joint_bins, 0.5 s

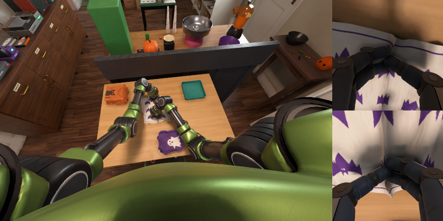R joints -23 5 90 38 -81 108, 457 13 14, 0 0 -100, 6 -100 0, 0, tips 0 -4 141, 12 6 144, -12 6 144. L joints -14 30 55 38 -75 100, 626 22 15, 0 2 -100, 6 -100 -2, 0, tips 0 4 141, 12 -7 144, -12 -6 144. Torso joints 677. Base. Camera 95 -9 862, 43 -6 -90, -15 -99 0

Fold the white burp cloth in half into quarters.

127 126 142 126 121 134 0 128 128 128 128 127 128 128 127 128 129 125 143 129 118 134 0 128 128 127 128 129 127 128 129 128 128 128 128 128
